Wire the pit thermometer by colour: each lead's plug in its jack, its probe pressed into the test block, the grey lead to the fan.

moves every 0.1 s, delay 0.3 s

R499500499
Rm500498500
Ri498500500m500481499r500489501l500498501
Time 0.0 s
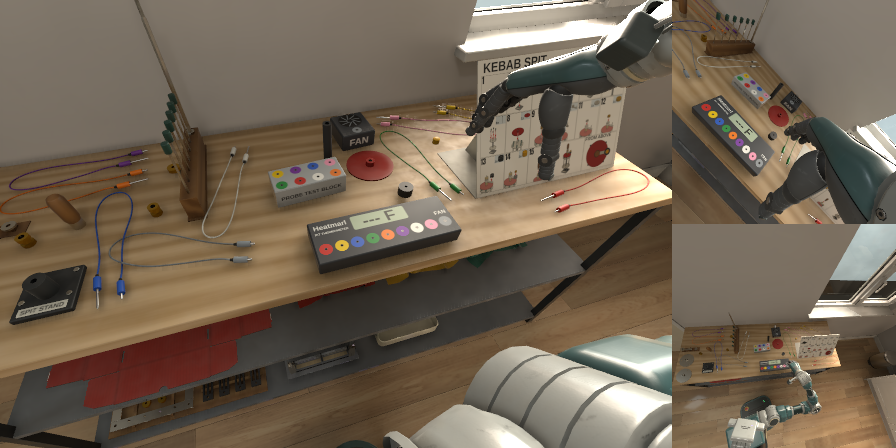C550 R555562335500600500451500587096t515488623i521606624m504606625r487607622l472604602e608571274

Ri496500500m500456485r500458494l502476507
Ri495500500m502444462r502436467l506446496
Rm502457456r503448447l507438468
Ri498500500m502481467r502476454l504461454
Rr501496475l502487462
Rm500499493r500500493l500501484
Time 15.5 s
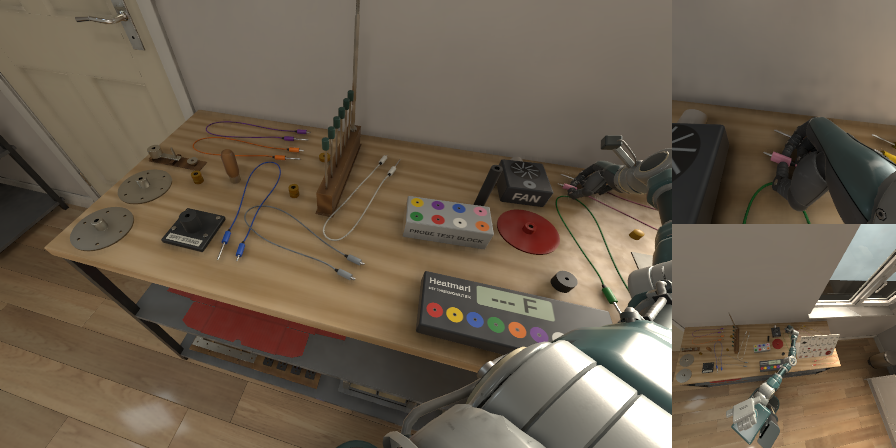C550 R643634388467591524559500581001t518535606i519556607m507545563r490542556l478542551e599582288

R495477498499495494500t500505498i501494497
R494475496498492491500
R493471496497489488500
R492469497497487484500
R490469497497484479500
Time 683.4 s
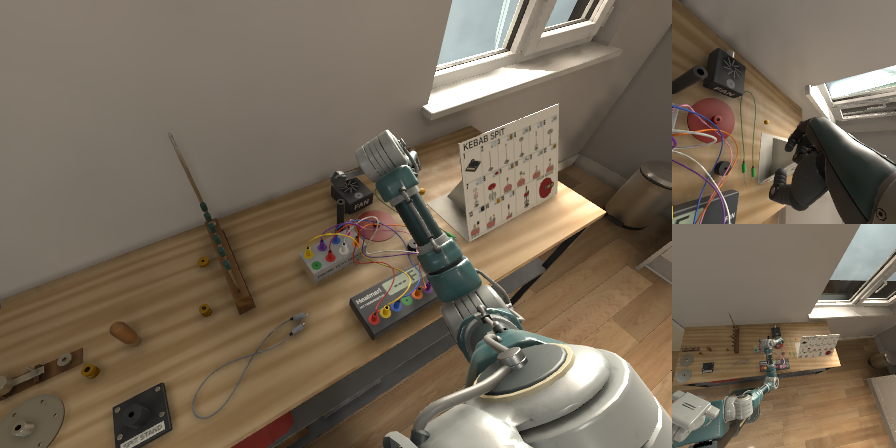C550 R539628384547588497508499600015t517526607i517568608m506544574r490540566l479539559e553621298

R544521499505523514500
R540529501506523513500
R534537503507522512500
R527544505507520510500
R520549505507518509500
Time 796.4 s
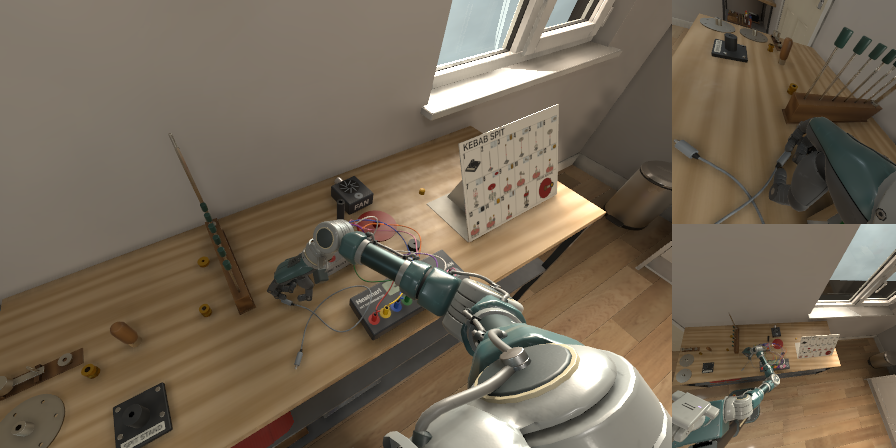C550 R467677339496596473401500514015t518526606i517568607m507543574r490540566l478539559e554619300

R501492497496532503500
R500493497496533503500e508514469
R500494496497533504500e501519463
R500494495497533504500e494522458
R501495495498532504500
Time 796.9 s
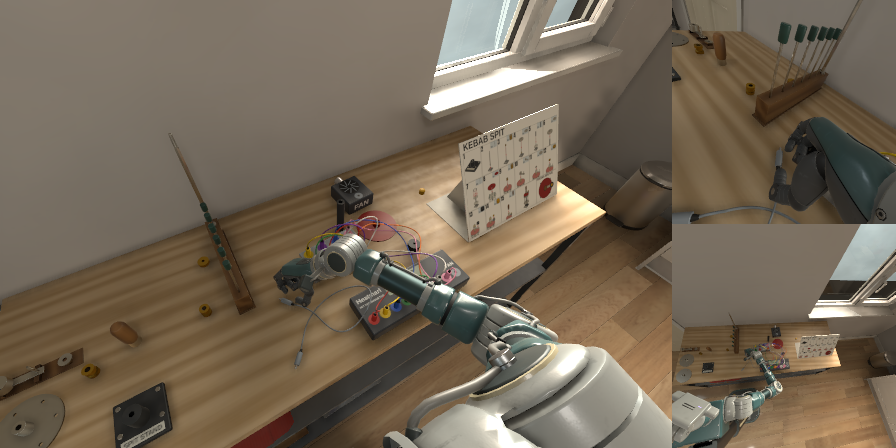C550 R467673339475593474428500569015t518526606i517568607m507543574r490540566l478539559e564623286

R501497495498532504500
R501500494499532504500
R501502494499532504500
R502505494500529504500e468514451
R502508494500526503500e477507464
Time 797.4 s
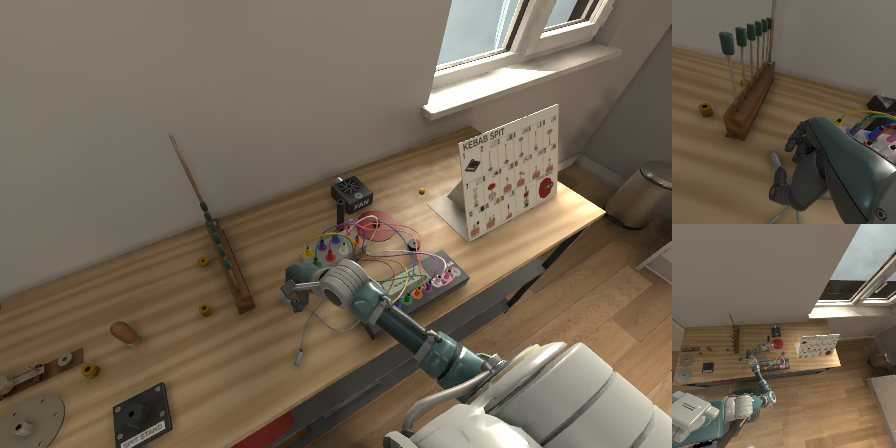C550 R468670338458590487471500596015t518526606i517568607m507543574r490540566l478539559e560632269

R502509494501522503500e485503476
R501508495501517502500e489502484
R500505497
R499502499500503500500
R499500499
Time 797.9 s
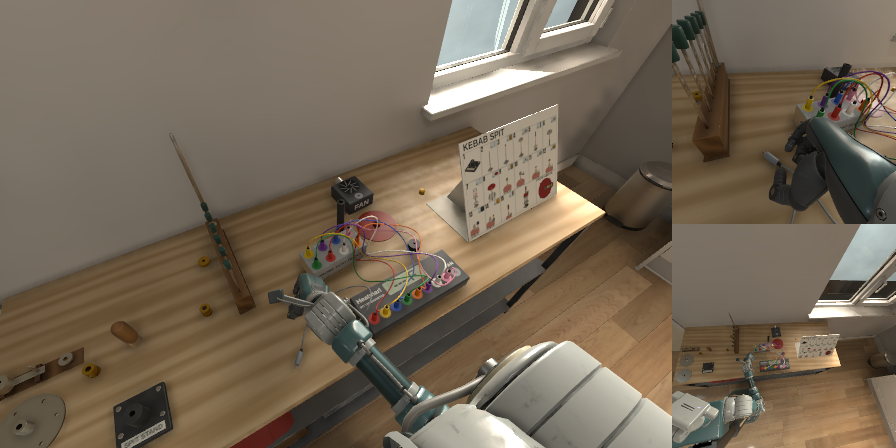C549 R469674337451587509518500598015t518526606i517568607m507543574r490540566l478539559e546638247

hold
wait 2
R499500499
R498500500
hold
hold
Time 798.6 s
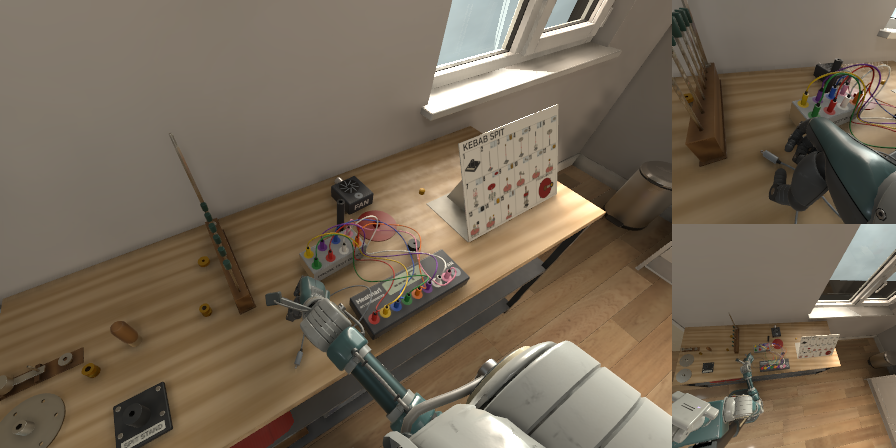C549 R469674336451587510521500598015t518526606i517568607m507543574r490540566l478539559e545638246

hold
R500503498501504501500e499500497
R501506498501507502500
R501507497500506502500e499500495
R501506498500504501500e503499501
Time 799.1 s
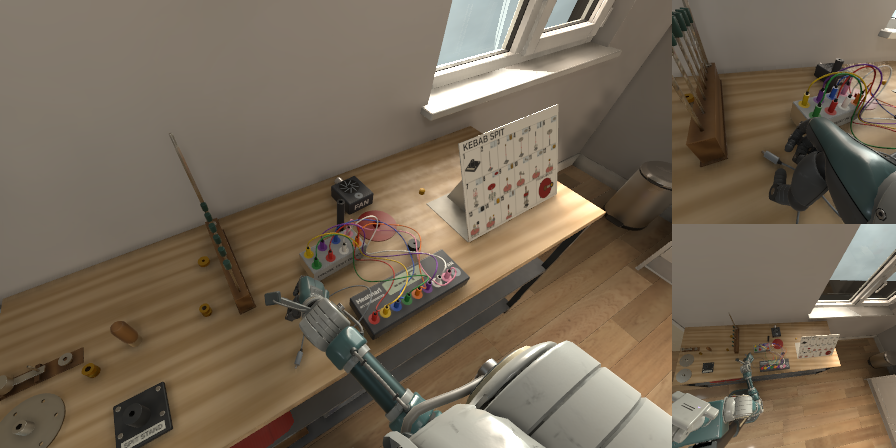C549 R469675337451587511521500598015t518526606i517568607m507543574r490540566l478539559e544638246

hold
hold
hold
R497500501500502500500e497501503
R495501503500504500500e494502506
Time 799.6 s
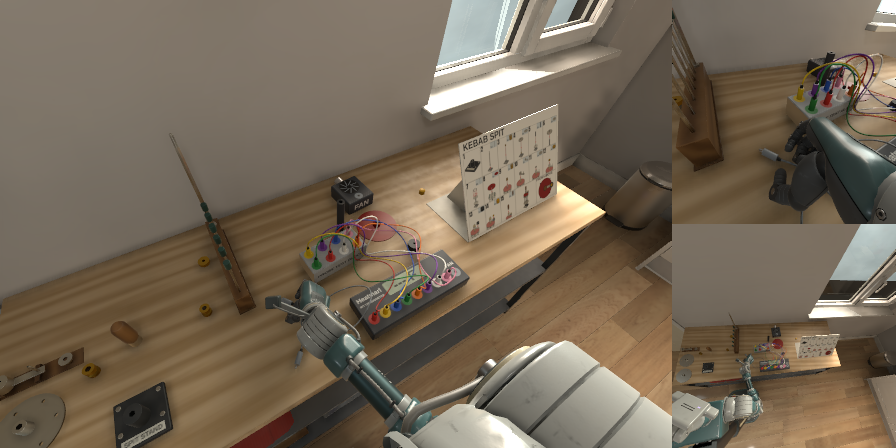C550 R469678336450585515529500596015t518526606i517568607m507543574r490540566l478539559e544638245

R491504507500507499500e489503509
R490506509500509499500e486503512
R489507510500510500500e484502512
R491507508500509500500e486501510
R494506505e493501508
R498505501501502499500e500500507
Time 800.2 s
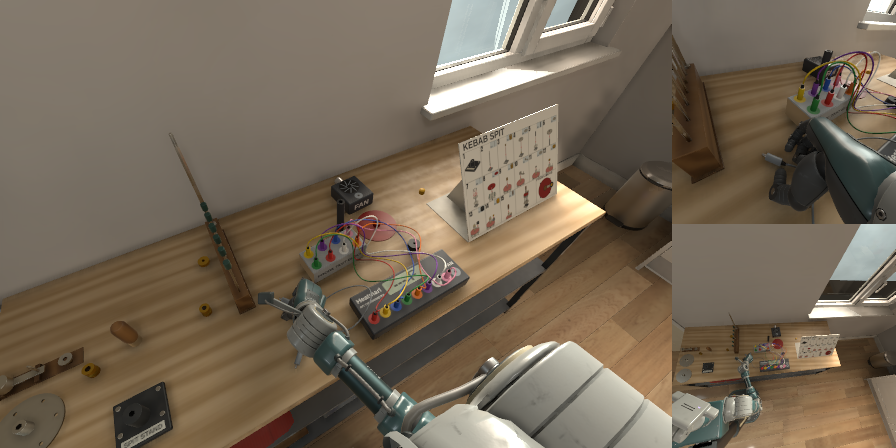C549 R466679339452586519537500593015t518526606i517568607m507543574r490540566l478539559e540639248

R500502500501501500500e503500505
hold
R500500499
hold
hold
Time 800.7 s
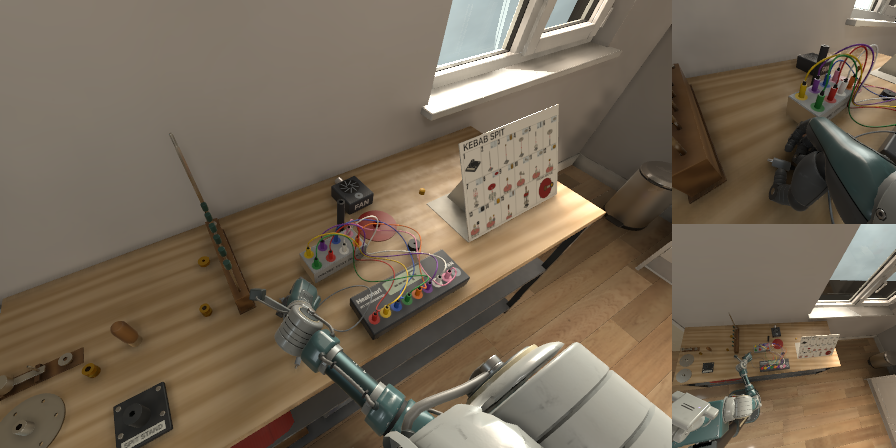C550 R464682342454586523545500589015t518526606i517568607m507543574r490540566l478539559e537640252

hold
hold
hold
R500500498
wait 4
R500501499e504499506
R500503499e506499509
R500505500e507499510
R500506499e506499509
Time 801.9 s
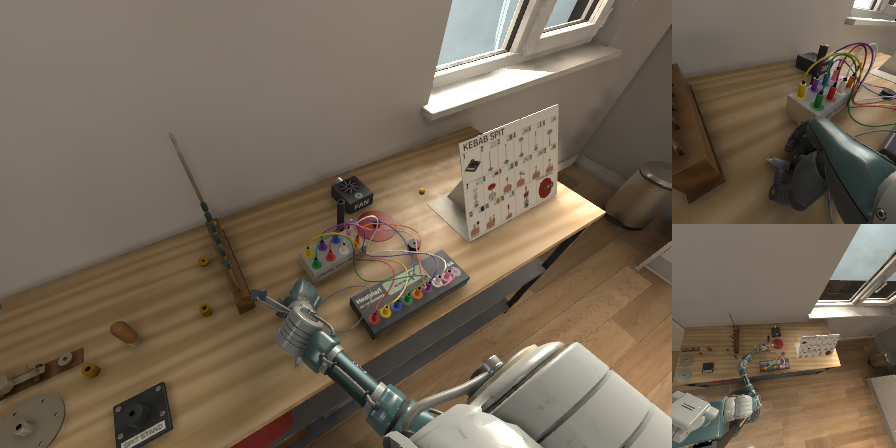C550 R464682342454586523545500589015t518526606i517568607m507543574r490540566l478539559e538639253

R500505499e506498509
R500505499e506498509
R500506500e505499509
R500506499e503499507
R500499499
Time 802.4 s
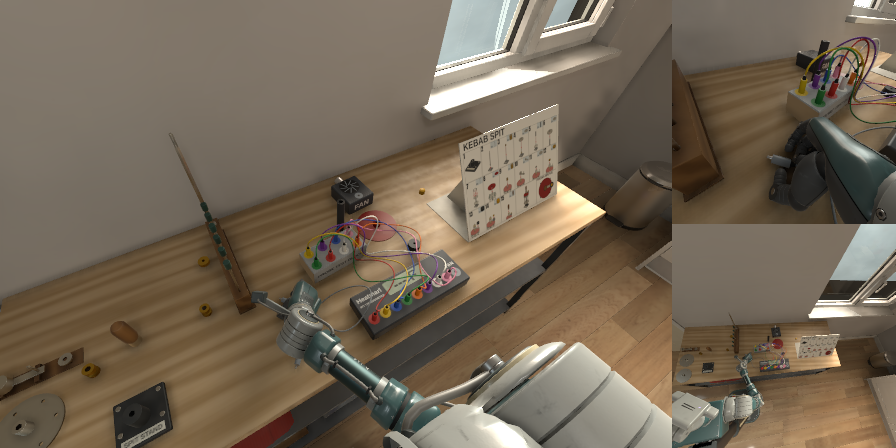C550 R464685342454586523545500589015t518526606i517568607m507543574r490540566l478539559e541639256

Rt499500500e499500498
hold
Rt499500500
hold
hold
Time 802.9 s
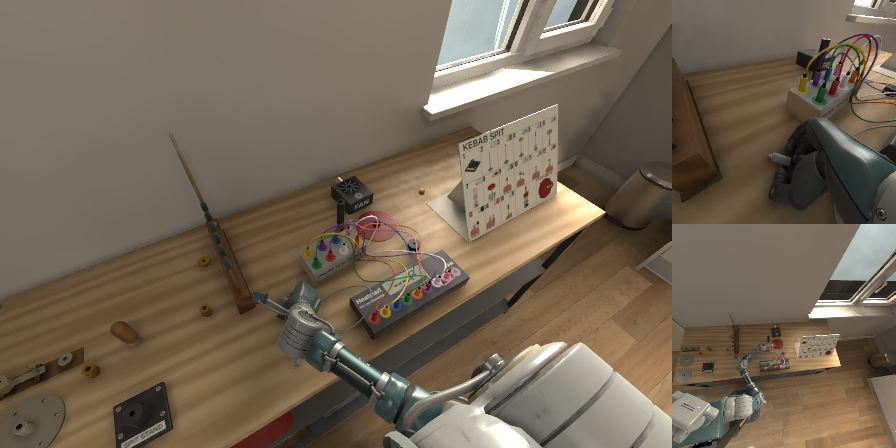C550 R464686342454586523545500589015t518526606i517568607m507543574r490540566l478539559e542639258

R500500499
R500501499
hold
hold
hold
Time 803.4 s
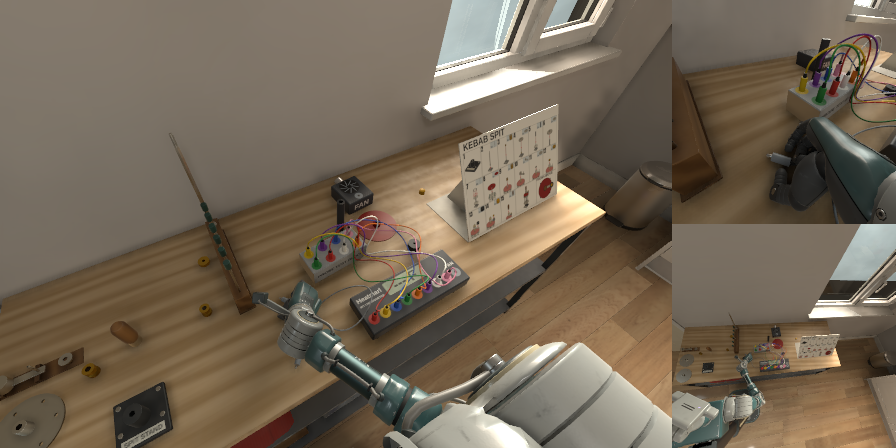C550 R464686342454586523545500589014t517526606i517568607m507543574r490540566l478539559e542639258

Rt500501500i500499500
Rt500505500i500496500
R500500499
Ri500496500
Ri501496500
Ri501496500
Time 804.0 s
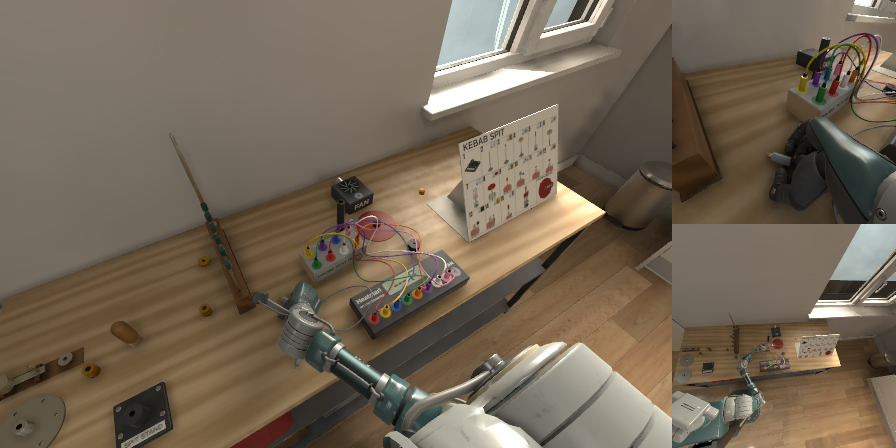C549 R464686342454586523545500589013t517527606i517567607m507543574r490540566l478539559e542639258

Rt500502500i501496500
Rt500503500i500496500
Rt500504500i500496500
Ri500496500
Rt500499500i500499500
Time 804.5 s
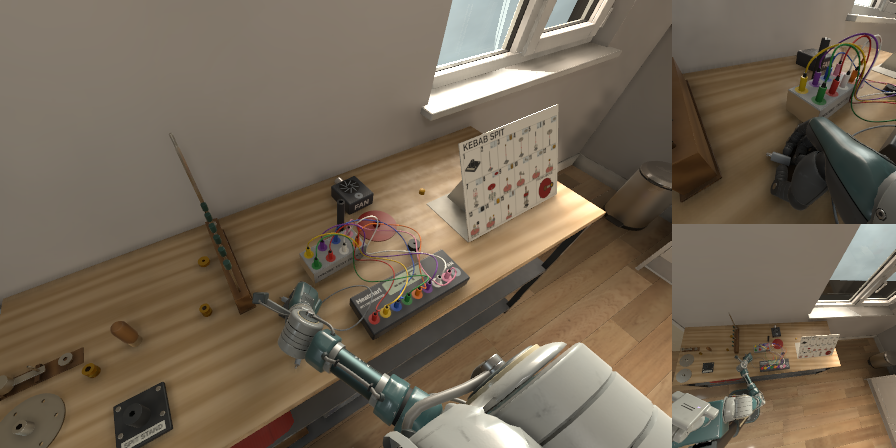C550 R464686342454586523545500589005t518532606i519560607m507543574r490540566l478539559e542639258

Rt500506497i501493497m500500498r500500499l501500499
Rt501512494i502488493m500500497r500500497l501500497
Rt501513494m500500497
Rt501508497i502493496m500500497r500500497
Rt500507497i501494497m500500497r500500497l501501497
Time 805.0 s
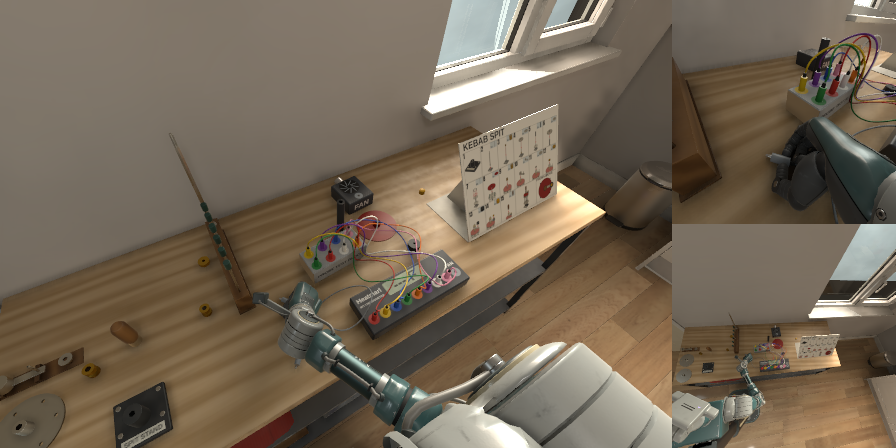C550 R464686342454586523545500589001t518534606i519556607m507543573r490540565l479539558e542639258

R499501499m500500497
Ri501493497m500500497r500500497
R500500499m500500497r500500497l500500498
Rt501508496i502491495m500500497l500500498
Rt501509496m500500497r500501497l500500498
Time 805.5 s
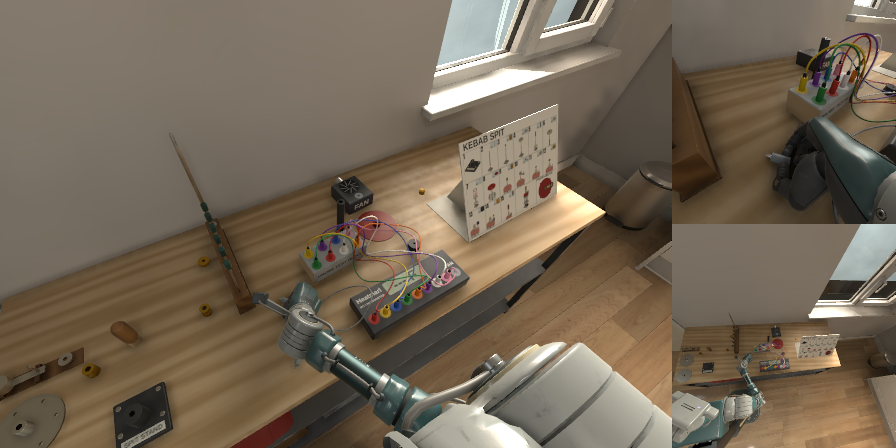C549 R464686342454586523545500589000t518535606i519557607m507543569r490540561l479540555e542639258

Rt501506497i501493496m500500497l500501498
Ri501493497m500501498
Rr499501499
R499499499m500502499l500501499
R500495499500499499500
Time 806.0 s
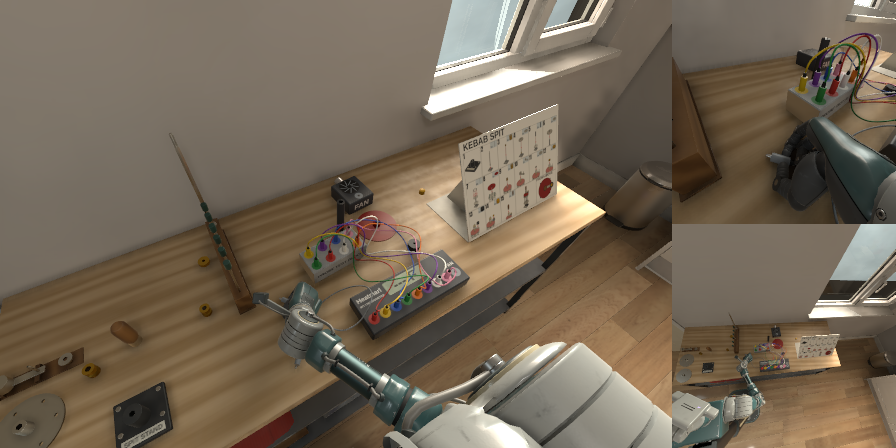C549 R464686342454586523545500589001t518534606i519557608m507543564r491541557l479540552e542639258

R501489498499498499500r500502499
R505481498499497498500
R509475498499496497500
R513467498499494495500
R517460498498492494500e523493516
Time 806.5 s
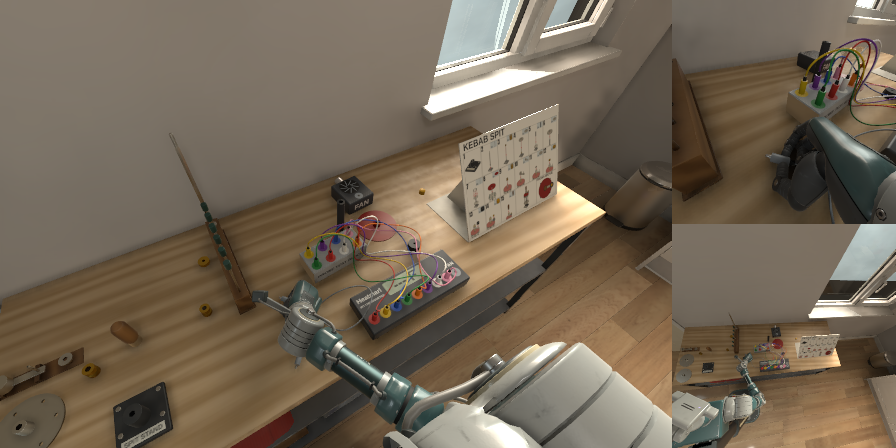C550 R465683342454586522543500590001t518534606i519557608m507545563r490543556l478542551e543639258

R522454500498491492500e527490523
R525453502498491491500t501508496i501492495e527488525
R524461502498492491500t501510495i501491494e522488522
R520470502498493493500t501511495i502489494e518488519
R519475503498494494500t501512494i502489493
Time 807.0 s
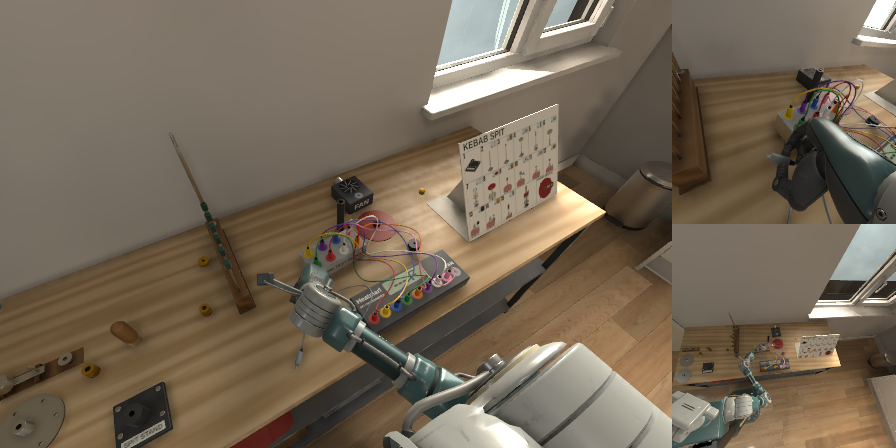C550 R474665341461591514532499595001t518534606i519557608m507545563r490543555l478542550e552636264

R519476504499495494500t500507497i500493496
R520478505499495493500t502507496
R520479506499495493500
R521479507499494493500i500494497
R522479507499494492500
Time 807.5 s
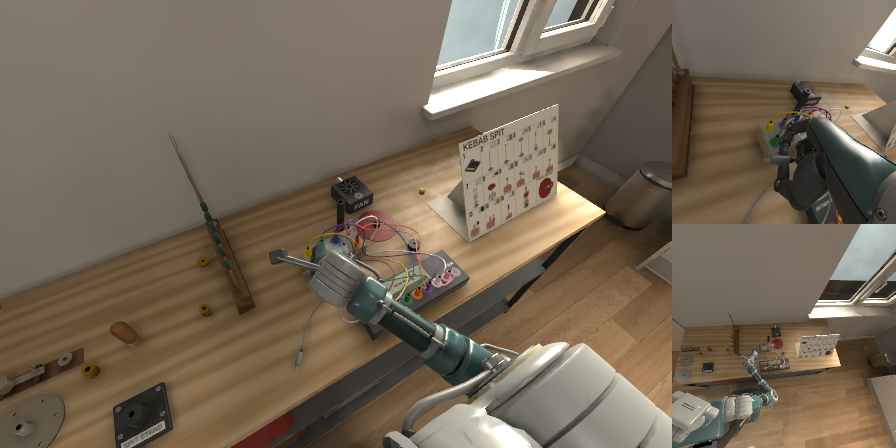C550 R486650343473596507520498598001t517534606i520556607m507545563r490543555l478542550e563629274

R523481508499494492500
R524484509499495492500
R524485509499495492500
R524485509500495491500
R525487509500494491500e521478511
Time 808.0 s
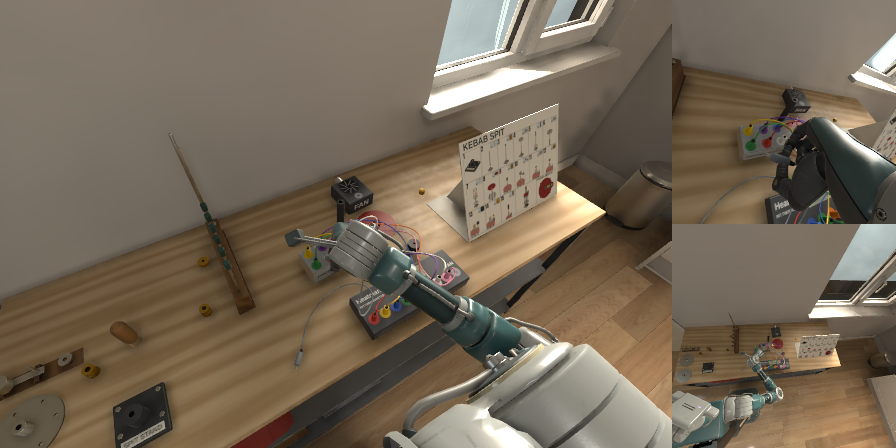C550 R498641347485599503510499599001t518534606i519556608m507545563r490543555l478542550e571622281

R525489509500494491500
R526490509500495491500
R526491509500495491500
R527492509500495491500
R527494509501494491500
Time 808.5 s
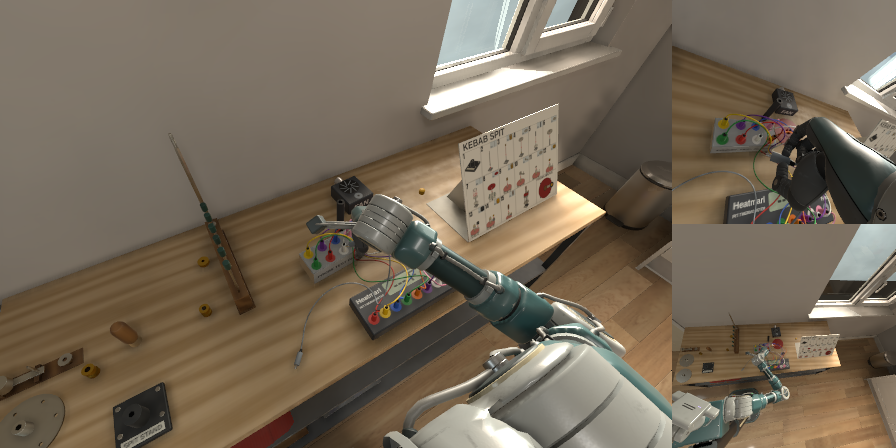C550 R510635351498600502501498600001t518534606i519556608m507545563r490543555l478542550e579614286

R527495509501494491500
R527496509501494490500
R527498508501495490500
R528500507502495490500
R528501506502494490500
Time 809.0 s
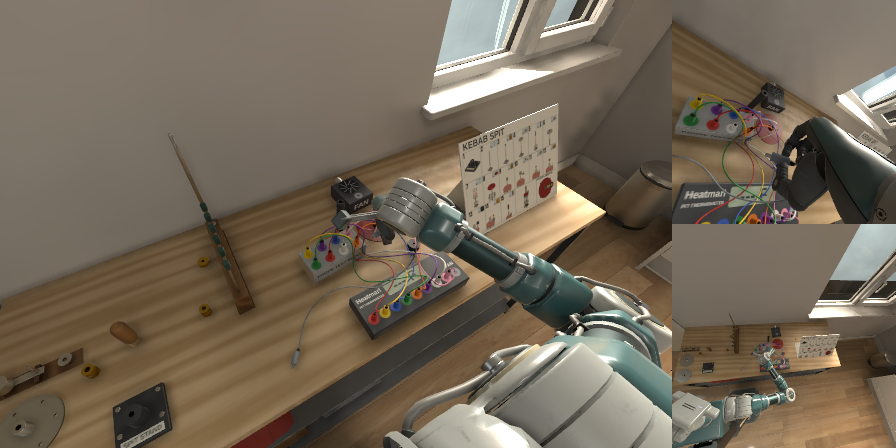C550 R525632356515599503490499599001t518534606i519556608m507545563r490543555l478542550e589601287

R529501505502494489500
R528502504502494489500
R528504504502494489500
R528505504503494489500
R531507503503494488500
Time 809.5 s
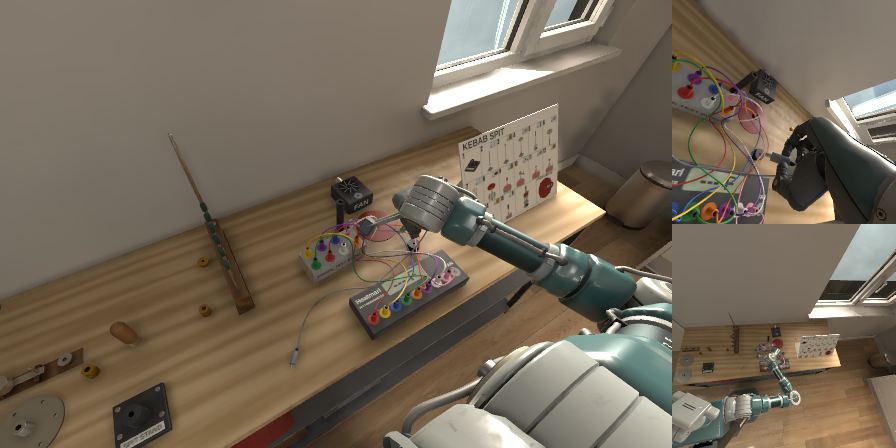C550 R539633360531595507481499598001t518534606i519556608m507545563r490543555l478542550e596594284

R539512501505491484500
R546519498507489480500
R546526495508489479500t501507497e512497468
R541531493508490481500
R533533494507491484500
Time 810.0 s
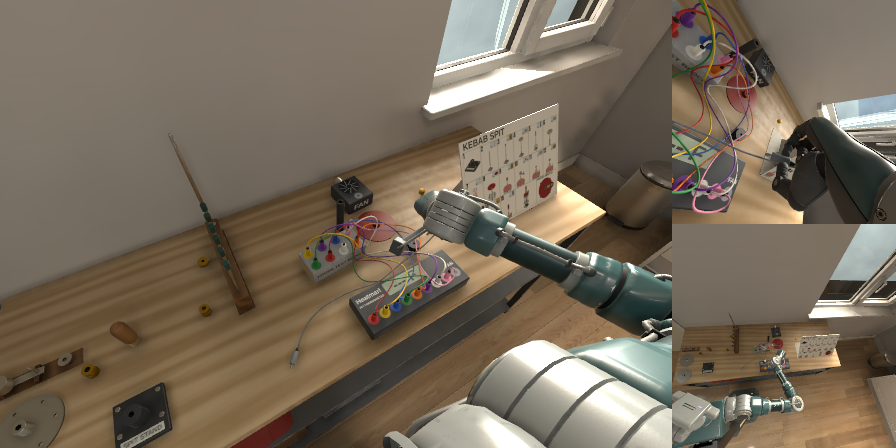C550 R557637362550585517468499595001t518534606i519556608m507545563r490543555l478542550e602587277

R526535494506492486500
R518534495505494489500
R511533495504496492500
R506529497503498496500e493517493
R503524499502499498500
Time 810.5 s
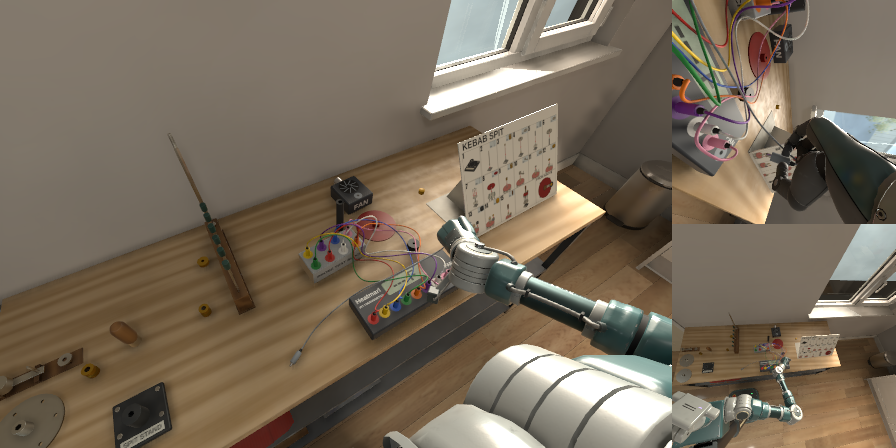C550 R576652360568564535454500589001t518534606i519556608m507545563r490543555l478542550e604589264

R502517500
R500513500
R500508500
R500505500
hold
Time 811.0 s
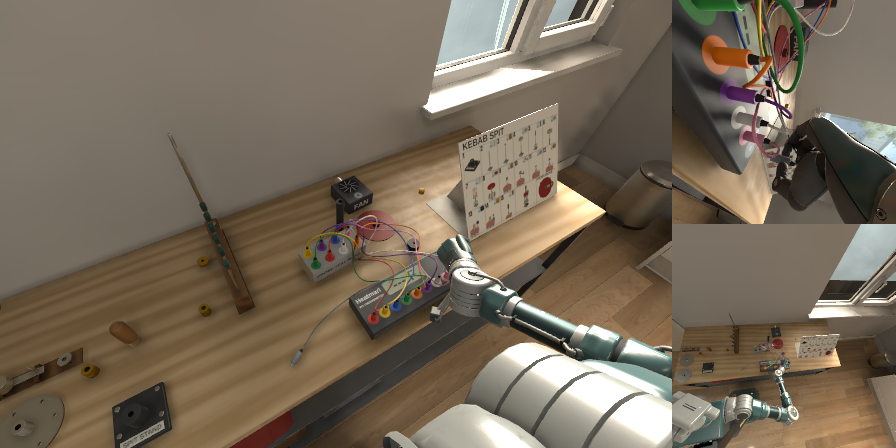C550 R579664359571558539451500587001t518534606i519556608m507545563r490543555l478542550e601597260

hold
hold
hold
hold
hold
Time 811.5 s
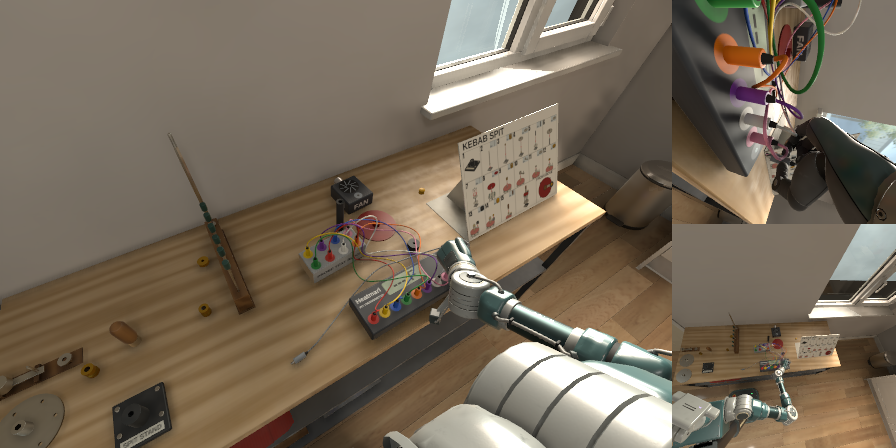C550 R579666360571558539451500587001t518534606i519556608m507545563r490543555l478542550e600599259

R499499500
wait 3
R499500499
R499501499
R500503499
R500504499
R500505499
R499505500
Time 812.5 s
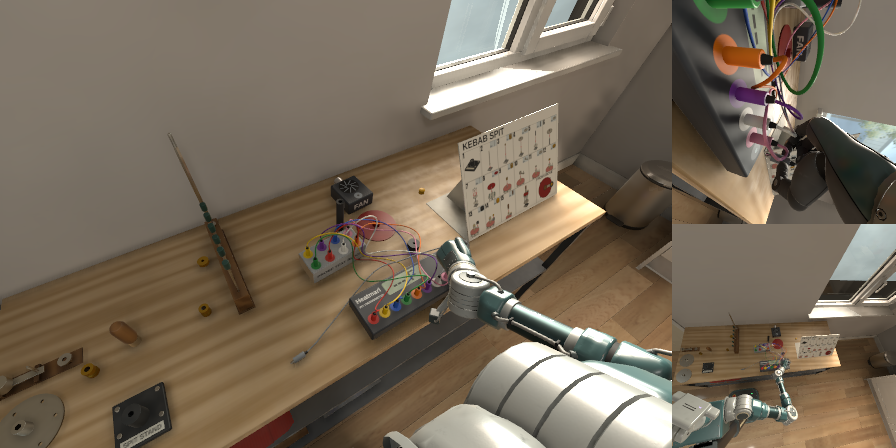C550 R579666360571558539451500587001t518534606i519556608m507545563r490543555l478542550e600600259

R499504500
R499503499
R499503498
R499502499
R499502499
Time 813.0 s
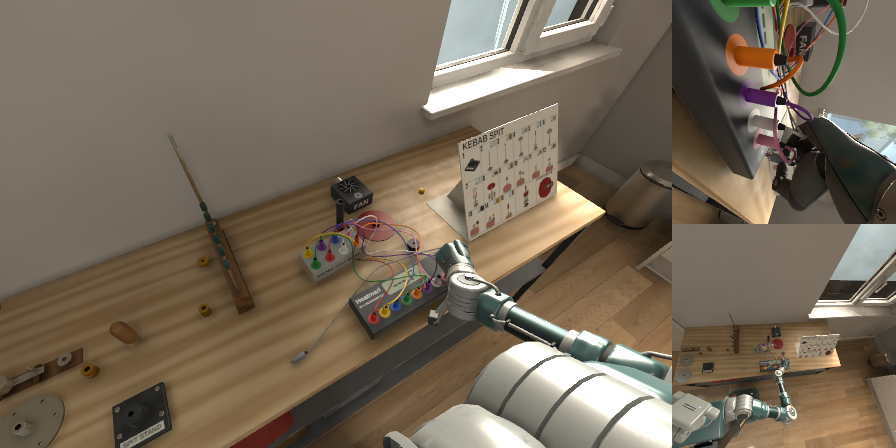C550 R579669360571559539451500587001t518534606i519556608m507545563r490543555l478542550e599601259

hold
R499502499
hold
R499502499
R499499499
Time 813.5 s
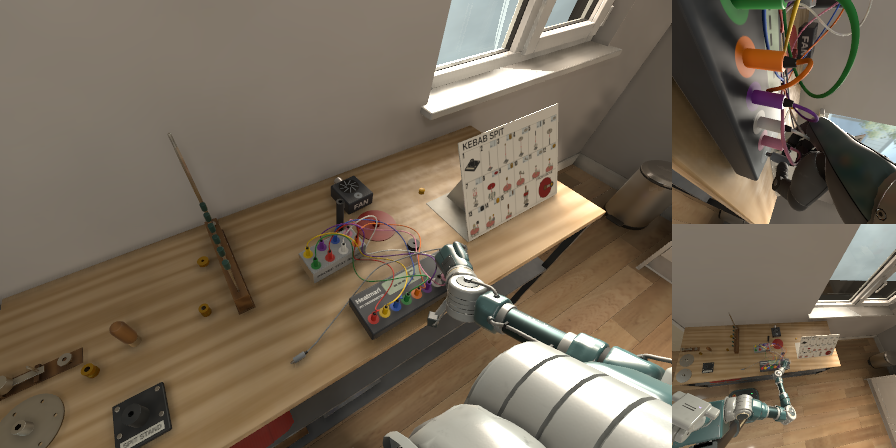C550 R579670360571558539451500587001t518534606i519556608m507545563r490543555l478542550e598602259

Rt500508496i501492496
R500499500
hold
hold
hold
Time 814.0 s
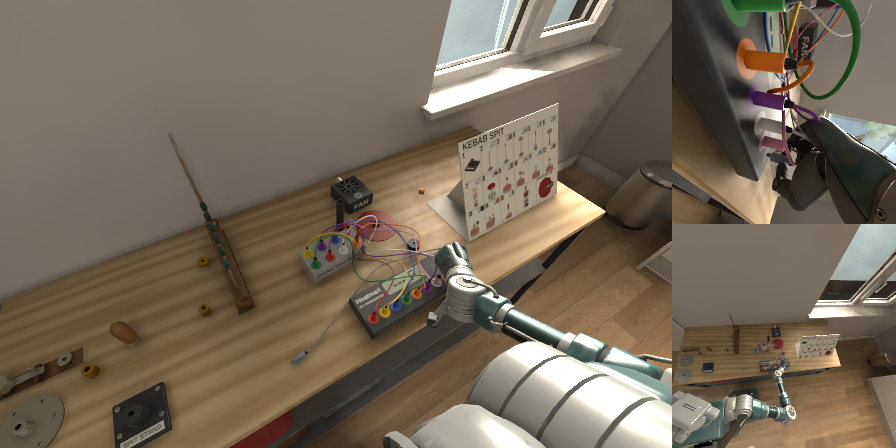C550 R579670360571559539451500587001t518534606i519556608m507545563r490543555l478542550e598602259

Rt501507497i501493497
R499499498
R498500497
R497500497
R496500497
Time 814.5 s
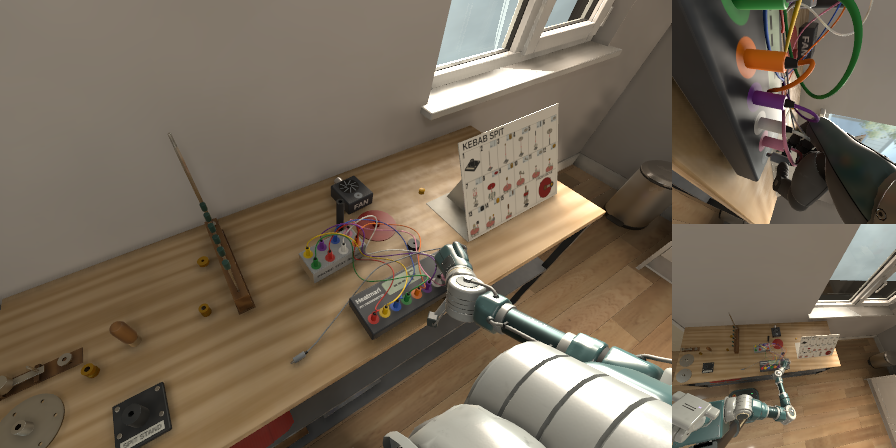C550 R579670360571559539451500587001t518534606i519556608m507545563r490543555l478542550e598602259

R496501497t500508497i501492496
R497502497
R499502498t501510496i502491495
Rt502511494i502489494
Rt502513493i503487492
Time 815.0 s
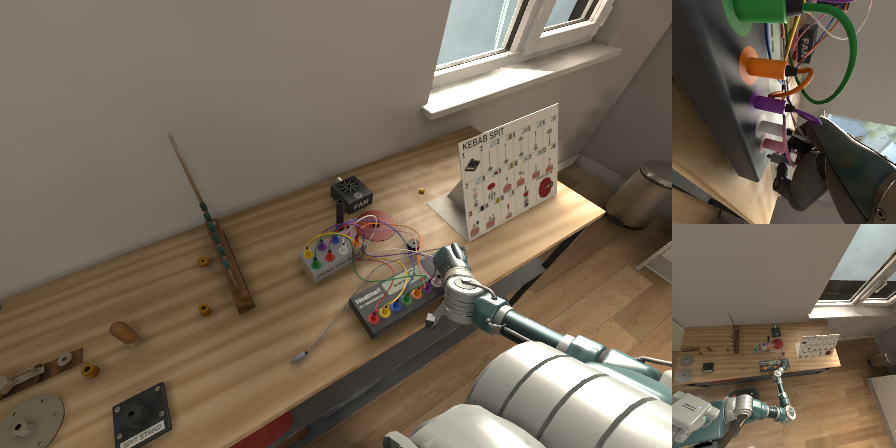C550 R577671359571559539451500587001t517535606i518557608m507545563r490543555l478542550e598603258

Rt502514492i503486491
Rt502516491i503485490
Rt503520488i504481487r500500501l500500501
R499501498t504525482i505476481
R499502497t504526482i505475481
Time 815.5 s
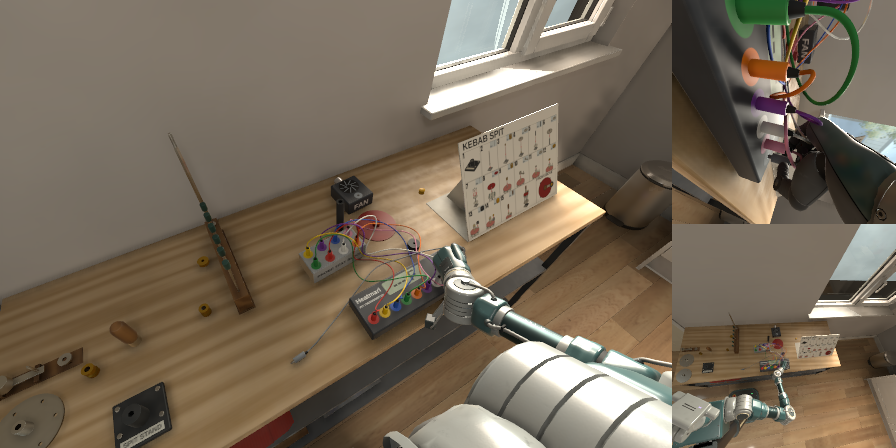C550 R577671359571559539451500587001t517535606i518557608m507545563r490543555l478542550e598603258

R499503496
R499504496i506475480r500500499
R499505496t505526481
R500506497
R500506497
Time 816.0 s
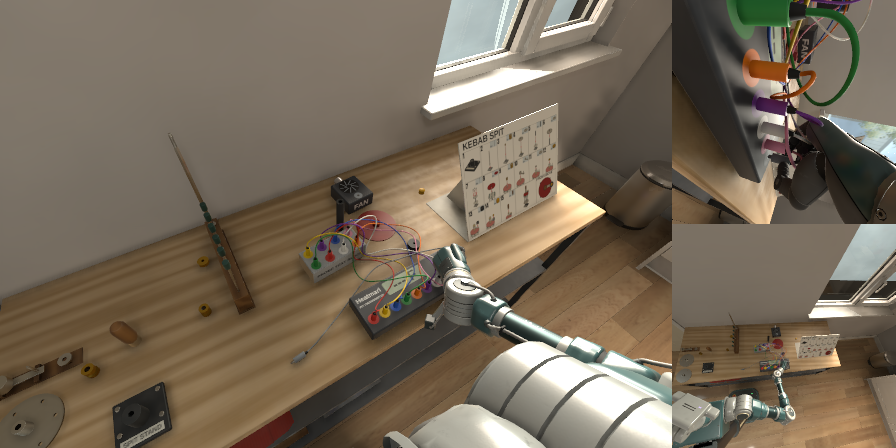C550 R577671358571558540451500587000t517536607i518557609m507545563r490543556l478542551e597603258

R500507497
R500508496
R500508497
R500507497
R500508497
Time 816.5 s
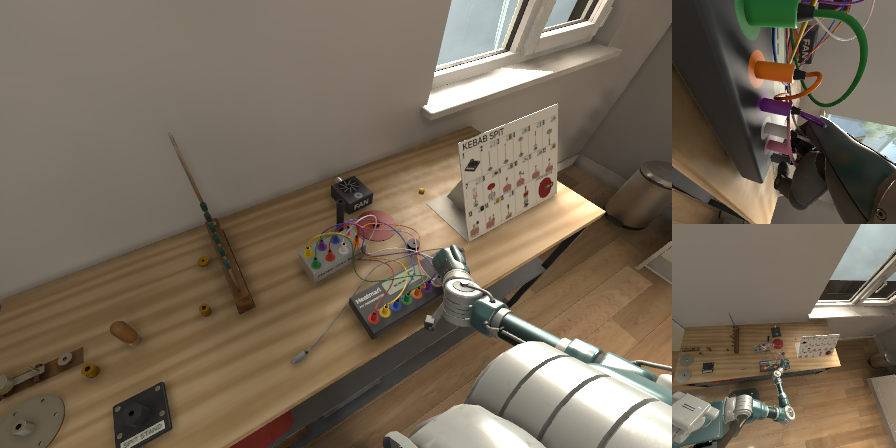C549 R577672359571558540451499587000t517536607i518557609m507545562r490543556l478542551e597604258

R500509497
R500510497
R500511497
R500512497
hold
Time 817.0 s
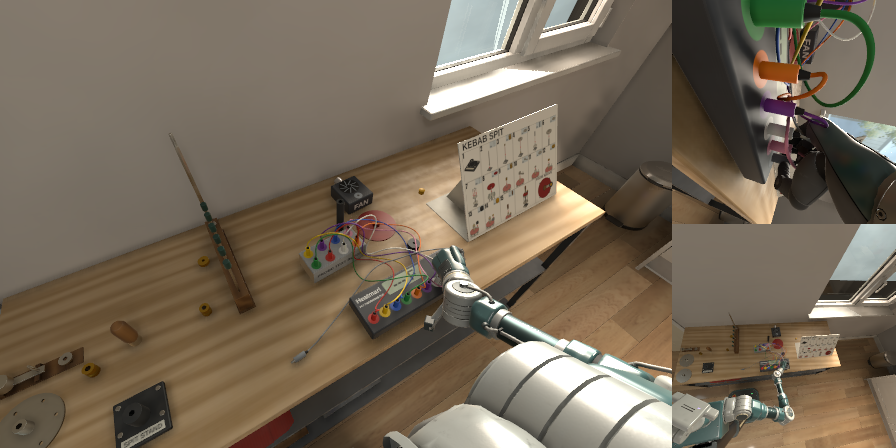C549 R578673359571558540451499587000t516536606i518558609m507545562r490543556l478542551e597605258

R500512497
hold
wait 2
R500506498t506524483i506474480
R499501498t505516490i504484488m500499504r500498502l500500501
R499501499t503500499i501500496m500500507r500498504l501498505
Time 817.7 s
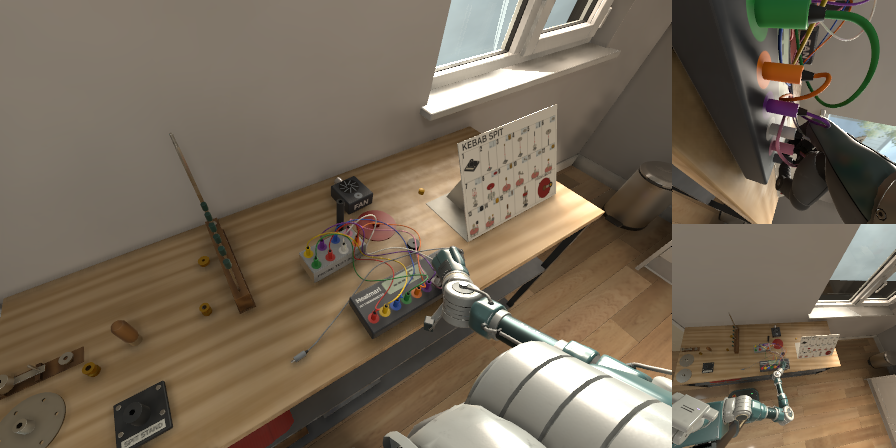C549 R578673360571558540451499587000t515536606i518558609m507545562r490543556l478542551e596606259

Rt502490502i499510499m500499508r500498509l501498507
R499501498t502489502i499512500m500499506l501498506
R499499499t501488503i498512501m500500508l500499504
R499496499499499500500t500496499i499504500m499500508r500500502
R498491499498499502500m499500508
